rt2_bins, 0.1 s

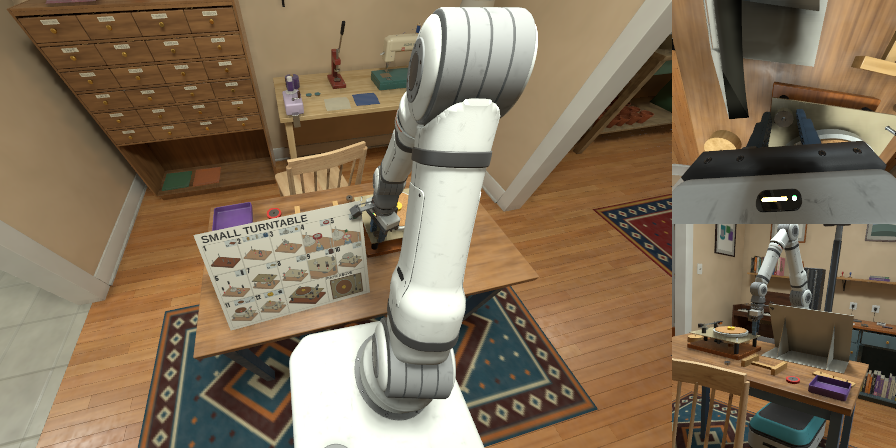R 438 -80 905, 0 0 -100, 96 28 0, 35. Base. Head -11 51. Camera -2 136 1546, 61 -11 -78, -18 -98 0

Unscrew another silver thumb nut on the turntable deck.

0 128 128 128 128 128 88 173 128 128 128 128 128
